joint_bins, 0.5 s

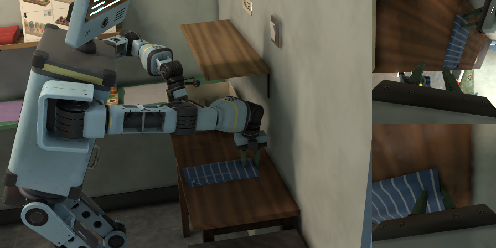R joints 100 -8 -101 27 -88 75 -54, 623 -29 13, -2 -1 -100, 100 0 -2, 33. L joints 101 62 -93 127 -100 51 67, 424 166 122, 18 -49 -85, 0 -87 50, 46. Torso joints 432. Base. Camera 252 -1578 994, 8 89 -45, 99 -13 -8

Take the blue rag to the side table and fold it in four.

135 152 120 186 114 112 166 53 128 128 128 128 128 128 128 106 128 128 128 128
